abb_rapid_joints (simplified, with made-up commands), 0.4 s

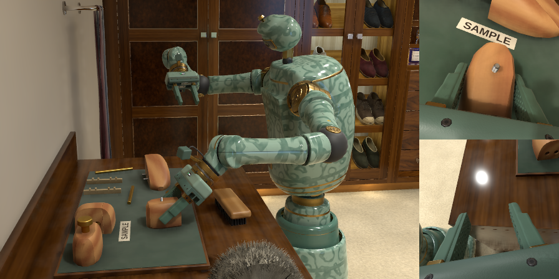R joints 93 22 -57 95 -98 92 -59, 473 45 188, -19 74 -64, 97 25 1, 50. L joints 34 79 -15 77 -115 52 -12, 583 652 42, 75 14 -65, 18 -98 1, 54. Torso joints 237. Base. Camera 599 1671 499, -12 -96 -27, -99 12 1
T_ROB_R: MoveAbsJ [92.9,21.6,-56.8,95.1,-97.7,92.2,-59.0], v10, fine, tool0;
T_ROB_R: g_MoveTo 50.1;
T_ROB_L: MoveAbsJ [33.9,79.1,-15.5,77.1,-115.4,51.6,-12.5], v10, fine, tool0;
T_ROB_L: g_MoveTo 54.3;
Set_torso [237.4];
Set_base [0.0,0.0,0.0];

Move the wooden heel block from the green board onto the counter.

T_ROB_R: MoveAbsJ [92.8,21.7,-56.8,95.1,-97.6,92.2,-59.0], v10, fine, tool0;
T_ROB_L: MoveAbsJ [36.4,79.8,-15.9,77.7,-116.1,54.4,-12.9], v50, fine, tool0;
T_ROB_L: g_MoveTo 44.3;
Set_base [0.0,-0.1,0.0];
